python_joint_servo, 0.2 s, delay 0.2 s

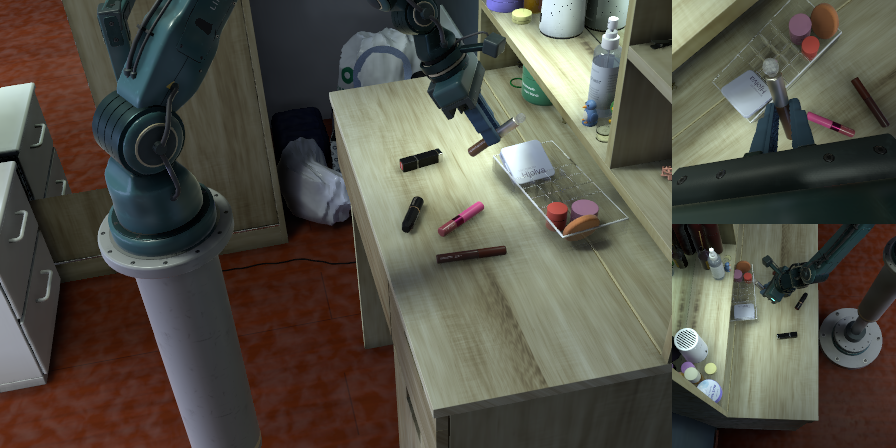R joints -29 40 112 26 8 -134, 491 137 127, 47 -23 -85, -42 -91 2, 15. Camera 139 -864 825, 8 77 -63, 98 -17 -9
arm.servo_j([-0.513, 0.707, 1.948, 0.453, 0.137, -2.342])
arm.gripper.move(0.015)

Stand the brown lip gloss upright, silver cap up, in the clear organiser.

arm.servo_j([-0.594, 0.815, 2.002, 0.746, -0.148, -2.165])
arm.gripper.move(0.000)
